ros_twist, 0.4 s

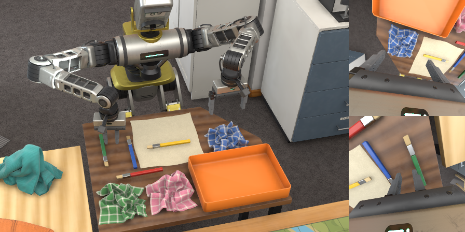R 418 -243 854, 0 0 -100, -23 -97 0, 29. L 503 168 995, 0 0 -100, 0 -100 0, 110. Base. Camera 1727 -407 2164, -71 22 -67, 28 96 2

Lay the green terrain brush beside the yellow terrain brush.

right_twist: {linear: {x: -0.009, y: -0.067, z: -0.042}, angular: {x: 0.01, y: 0.00, z: 0.41}}
right_gripper: {position: 0.029}
left_twist: {linear: {x: 0.000, y: 0.000, z: 0.000}, angular: {x: 0.00, y: 0.00, z: 0.00}}
left_gripper: {position: 0.110}
cmd_vel: {linear: {x: 0.000, y: 0.000}, angular: {z: 0.000}}
